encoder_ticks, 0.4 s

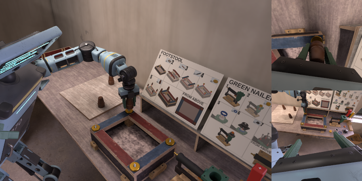R joints 58 78 40 134 -55 90 -3, 293 -303 464, 59 59 -56, 80 -53 28, 110. L joints 131 37 -112 79 -77 80 156, 596 269 153, 1 1 -100, 89 46 1, 47. Torso joints 401. Base. Camera 725 -757 923, -7 84 -54, 100 8 -1
2713,2935,2498,3574,1424,3074,2018,110,3543,2473,775,2951,1171,2954,3825,47,401,0,0,2048

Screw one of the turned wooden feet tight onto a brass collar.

2712,2934,2497,3575,1423,3074,2018,110,3528,2480,754,2954,1169,2928,3819,37,402,0,0,2048
